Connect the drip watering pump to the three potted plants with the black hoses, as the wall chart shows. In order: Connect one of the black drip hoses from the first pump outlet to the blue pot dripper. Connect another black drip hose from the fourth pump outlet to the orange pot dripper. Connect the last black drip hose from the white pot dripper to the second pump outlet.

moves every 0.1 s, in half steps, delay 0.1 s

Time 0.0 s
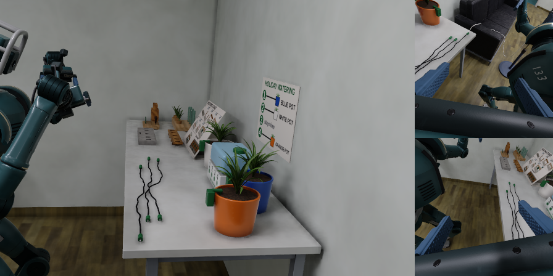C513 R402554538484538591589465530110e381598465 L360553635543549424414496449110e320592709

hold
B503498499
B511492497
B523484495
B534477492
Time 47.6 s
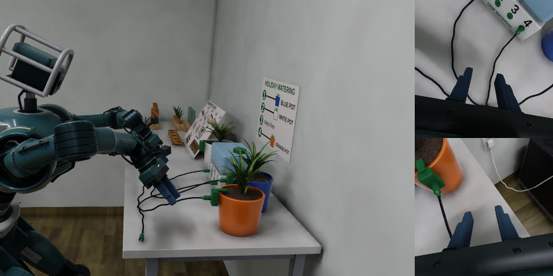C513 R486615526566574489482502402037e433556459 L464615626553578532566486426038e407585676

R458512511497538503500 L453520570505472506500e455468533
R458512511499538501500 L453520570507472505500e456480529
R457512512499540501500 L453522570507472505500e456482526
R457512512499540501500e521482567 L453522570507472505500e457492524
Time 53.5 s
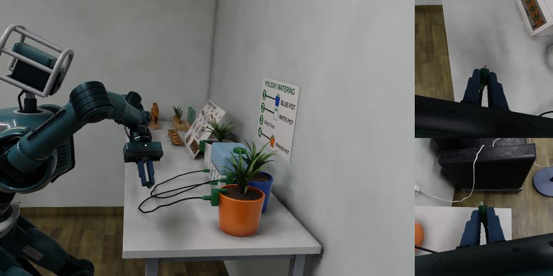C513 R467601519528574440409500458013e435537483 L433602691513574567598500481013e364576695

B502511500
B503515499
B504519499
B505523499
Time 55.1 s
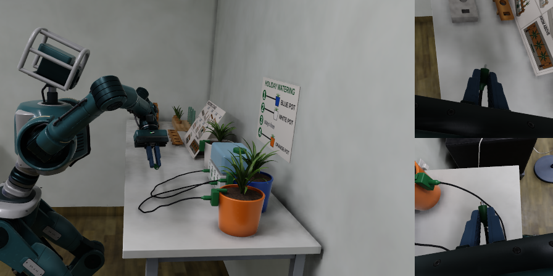C513 R466601566528574439409500459013e433537530 L434602738513574566598500480013e365576742

B506533499
B506530499
B506528499
B505525499
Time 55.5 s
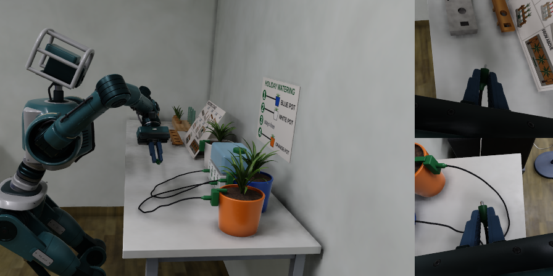C513 R465601580527574439409500459013e433537544 L434602752514574566598500480013e366576757

B504521500
B504516500
B503512500
B502509499
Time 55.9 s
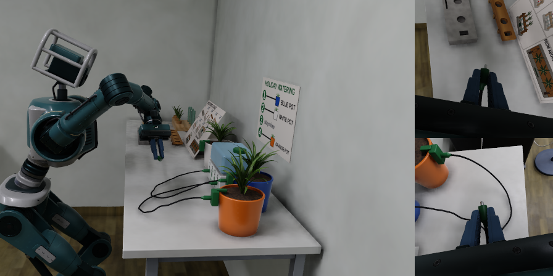C513 R465601590527574439409500459013e433537553 L434602762514574566598500480013e366576766

hold
hold
hold
hold
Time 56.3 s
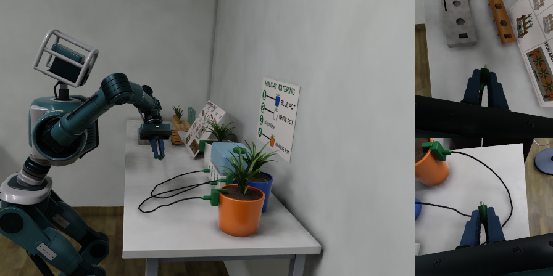C513 R465601592527574439409500459013e433537556 L435602764514574566598500480013e366576769

hold
hold
hold
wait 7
R512504522500486500500 L516522515497510494500
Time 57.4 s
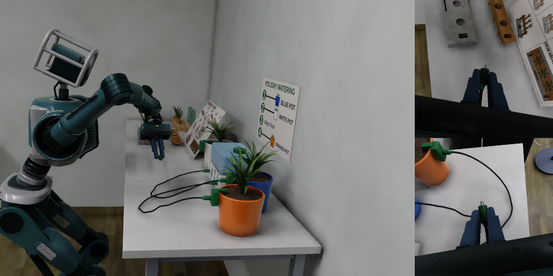C513 R465601592527575439409500459013e433537556 L435602764514574566598500480013e366576769

R522510545500474500500 L531544525498520489500
R530514559500466500500 L543548515498526489500
R534518564501462499500 L550536487500532492500
R534522564501460499500 L553524463502534496500
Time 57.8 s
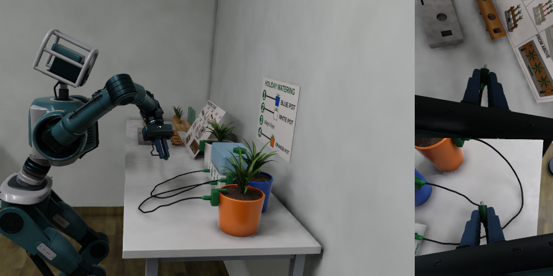C513 R470603601538574445418500442013e435538560 L442609766528574562594494466013e362579769

R533522565500460500500 L552516450501536499500
R530520565500462500500 L552508441503536500500
R528522563501462499500 L549504436504534502500
R530522562501460499500 L550500430506534503500e547484489
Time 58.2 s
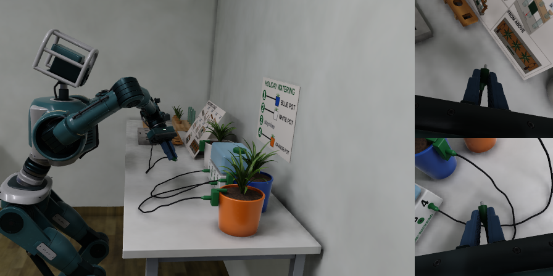C513 R477608615552574458438499422013e439541567 L453612755543572554582494443013e367580769

R530522565501460499500 L548498426506534503500e544480489
R530522565501462499500e510512523 L548496426506534503500
R530524565500462500500 L547498424504534504500
R530526565500462500500 L546498425503534503500
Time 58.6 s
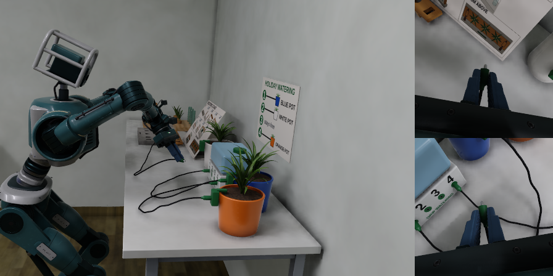C513 R484613628562574475462500407013e442544572 L463612740553571545565500424013e377576766

R528530566503460500500 L547502427504534502500
R528532566503460500500 L545504428503536503500
R531538566501462499500 L545508431501536501500
R533550568501462499500 L542512437499534501500
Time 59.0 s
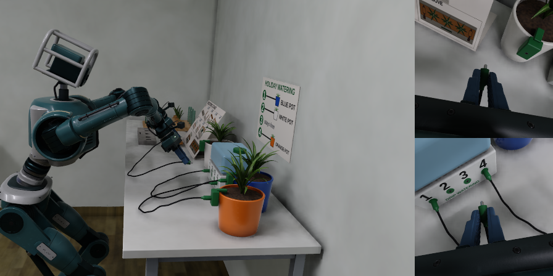C513 R490620642566575494490500400013e446549576 L473613724561572532544503410013e387575762

R533560565501462499500e519540526 L539520445496532501500
R530566554500468500500 L531526460493530501500
R522564539500478500500 L522528480492524500500
R513542520 L512518492
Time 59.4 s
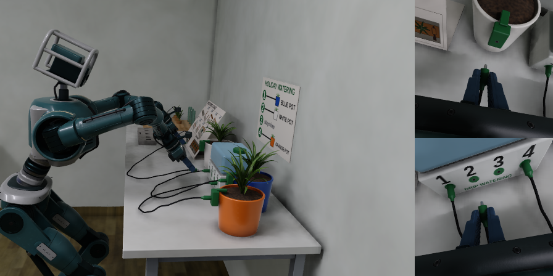C513 R497632655566574510515500401013e450557582 L480617714566573516522501403013e392576760

R505516506501496499500 L504506499499504499500
hold
hold
hold
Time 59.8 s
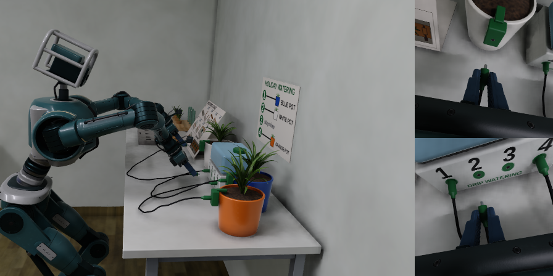C513 R498636657566574513518501402013e451561584 L481619713567573512519499402013e392578760

hold
R501498499
R501496499
hold
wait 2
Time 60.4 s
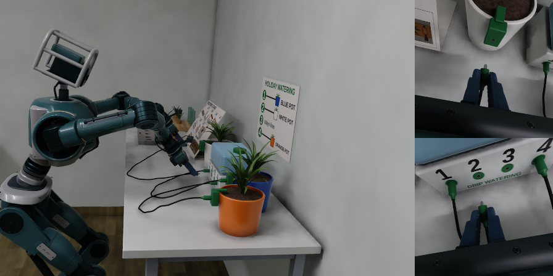C513 R498636657566574513518501402013e451561583 L481619713567573512519499402013e392578760

R527500503 L527500500e517492489
R551500505499498501500 L551500499501502501500
R555502507 L557502502
R542500507 L545502505
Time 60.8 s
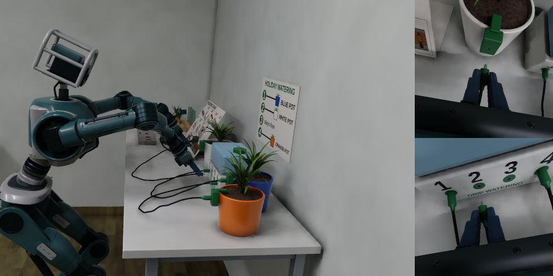C513 R505636657565575512519500402013e452562584 L488619713566574512518500402013e395577758

R522498507 L524500505
hold
L500498500
hold
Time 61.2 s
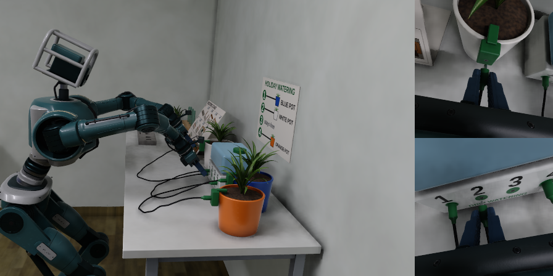C513 R509636658565575513519500402013e452565586 L493619714567574512518500402013e399577756

R501500499
L500500500
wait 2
R506502500 L507500502
R513502502 L511502503
R514502503 L514502503
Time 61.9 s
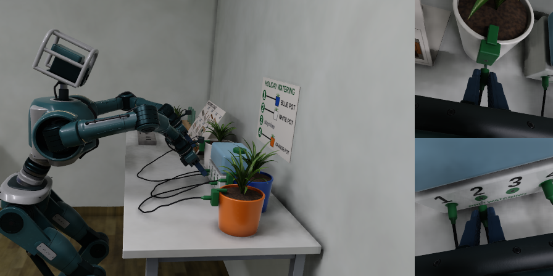C513 R510636658566574513519500402013e452565586 L493619714567574512518500402013e399577756

R514500503 L514500503
R515500502 L515500502
R518500502 L518500502
R520500504 L518500502
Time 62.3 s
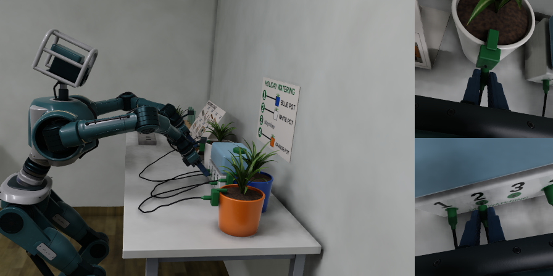C513 R512636659565575513519500402013e452566586 L495619715566574512518500402013e400577755

R520500504 L518500502
R520500504
hold
L510500505
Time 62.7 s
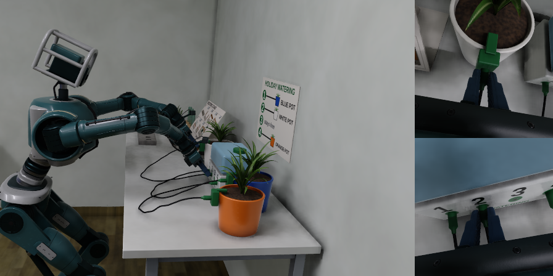C513 R513636659564575512519500402013e453567587 L497619715566574512518500402013e401577754

hold
R510500502 L508500503
R506500500e497492500 L504500502
R499500499 L497500500
R497500500
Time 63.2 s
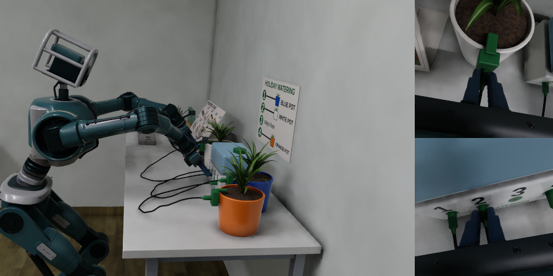C513 R513636659565575513519500402013e453566587 L497619715566574512518500402013e401578754

L497500500
hold
hold
R497500500500500500517 L497500500500500500517
hold
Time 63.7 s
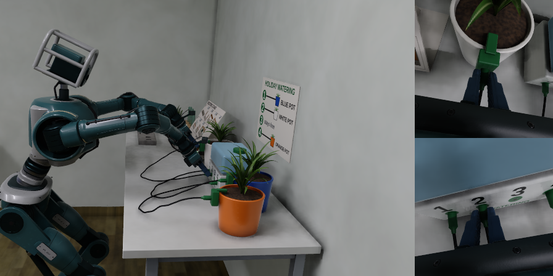C513 R513636659566574513519500402013e452566587 L497619715567573512518500402014e401578755

hold
R501498499
hold
hold
hold
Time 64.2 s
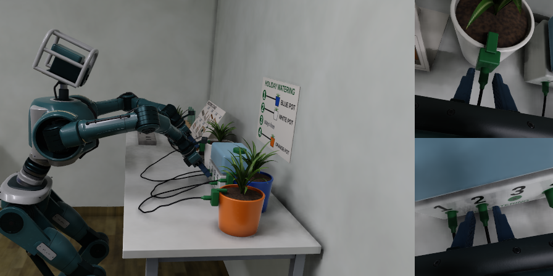C513 R513636659565575513519500402030e452565587 L496619715567573512518500402030e401578755

hold
R478476496 L478476496
R455448492500500500530 L454450491501500501529
R442426488 L441428489e468466516
R444424486 L441424486e468462513
